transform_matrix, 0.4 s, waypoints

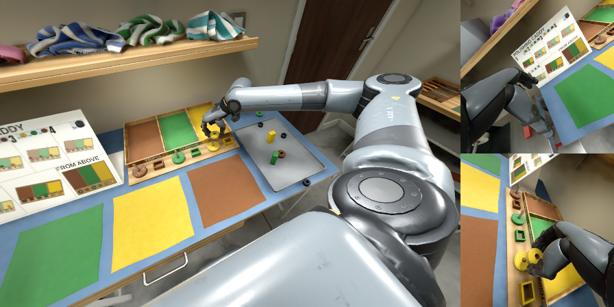R 575 -177 928, -1 1 -100, 59 81 0, 34, tips 17 18 123, 25 67 125, 6 69 125, -14 43 56. L 321 567 1106, 1 0 -100, -100 1 -1, 96, tips 17 13 122, 29 -106 123, 6 -107 125, -18 -107 121. Base. Head -26 52. Camera 118 -33 1392, 56 -27 -78, -44 -90 0
right matrix: -0.805 0.593 -0.009 0.575 0.593 0.805 0.009 -0.177 0.012 0.002 -1.000 0.928; gripper: 0.034; thumb: 0.017 0.018 0.123; index: 0.025 0.067 0.125; middle: 0.006 0.069 0.125; ring: -0.014 0.043 0.056
left matrix: -0.009 -1.000 0.006 0.321 -1.000 0.009 -0.003 0.567 0.003 -0.006 -1.000 1.106; gripper: 0.096; thumb: 0.017 0.013 0.122; index: 0.029 -0.106 0.123; middle: 0.006 -0.107 0.125; ring: -0.018 -0.107 0.121
base: 0.000 0.000 0.000
head: -0.452 0.902

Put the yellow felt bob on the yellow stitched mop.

right matrix: -0.807 0.590 -0.005 0.583 0.590 0.807 0.005 -0.166 0.006 0.001 -1.000 0.921; gripper: 0.019; thumb: 0.018 0.035 0.120; index: 0.024 0.060 0.123; middle: 0.006 0.060 0.122; ring: -0.013 0.043 0.056
left matrix: -0.009 -1.000 0.006 0.321 -1.000 0.009 -0.003 0.566 0.003 -0.006 -1.000 1.106
head: -0.449 0.901
